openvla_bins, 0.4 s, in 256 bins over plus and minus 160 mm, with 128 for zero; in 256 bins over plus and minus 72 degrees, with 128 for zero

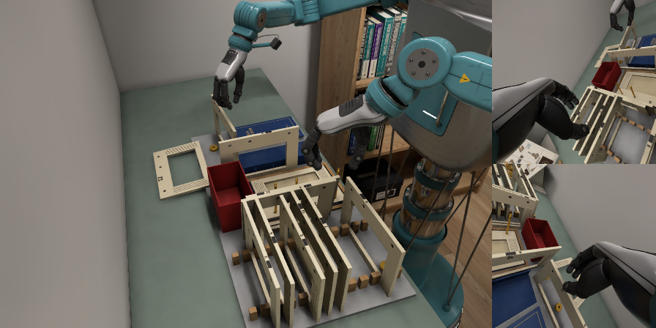R -39 -169 1050, 5 77 63, -69 49 -54, 17, tips 15 31 124, 24 63 125, 6 63 125. L 157 -5 679, 6 77 64, 99 6 -16, 45, tips 15 -17 125, 24 -77 126, 7 -77 126. Base. Camera 748, -5 -77 -64

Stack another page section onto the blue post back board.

113 116 142 129 150 146 45 128 128 128 128 128 128 128 128 128 128 128 128 128 128 128 120 128 128 128 128 128 128 128 128 128 128 128 128
